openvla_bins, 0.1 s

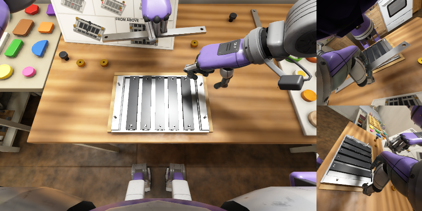R 125 -66 398, 0 36 93, -94 -31 12, 33, tips 16 10 118, 16 73 108, 6 43 75, -10 40 66. L -17 -194 403, 0 36 93, -10 -93 36, 9, tips 18 -30 107, 18 -62 108, 6 -45 63, -10 -42 56. Base. Head 0 69. Camera 435, 0 -36 -93

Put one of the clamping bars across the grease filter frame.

134 123 130 128 134 143 60 128 131 127 127 127 128 128 128 128 128 128 128 129 128 123 127 123 115 0 128 128 128 128 128 128 128 128 128 128 128 128 128 128 128 128 128
